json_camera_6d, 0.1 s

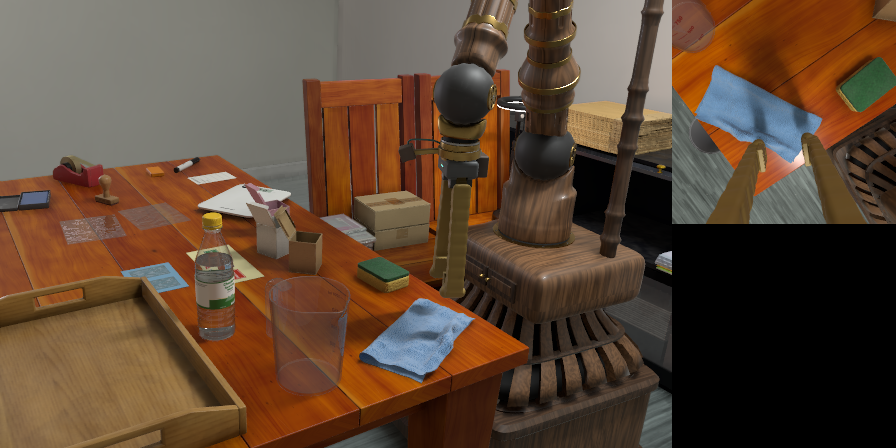R 195 92 1165, -3 93 36, -9 -36 93, 57. Camera 1350, 3 -93 -36
{"arm": {"position": [0.195, 0.092, 1.165], "rotation": [-0.996, 0.006, -0.089, -0.085, -0.357, 0.930], "gripper": 0.057}}

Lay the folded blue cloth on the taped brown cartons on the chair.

{"arm": {"position": [0.193, 0.087, 1.159], "rotation": [-0.997, -0.050, 0.058, 0.072, -0.354, 0.933], "gripper": 0.054}}
